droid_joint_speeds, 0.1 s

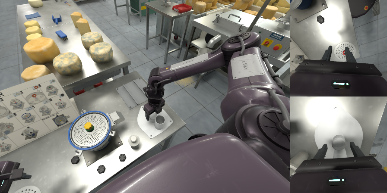R joints 89 59 -122 107 -59 -10 -48, 400 -287 60, 0 0 -100, 6 -100 0, 76. L joints 118 70 -131 126 -73 -1 -153, 365 297 183, 0 0 -100, -90 43 0, 42. Torso joints 787. Base. Camera 118 -41 711, 51 -34 -79, -55 -84 0

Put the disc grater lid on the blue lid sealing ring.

[-0.21, -0.13, -0.03, -0.19, 0.20, -0.05, -0.06, 0.31, 0.00, 0.00, 0.00, 0.00, 0.00, 0.00, 0.00, 0.62, 0.000, 0.000, 0.000, 0.00]
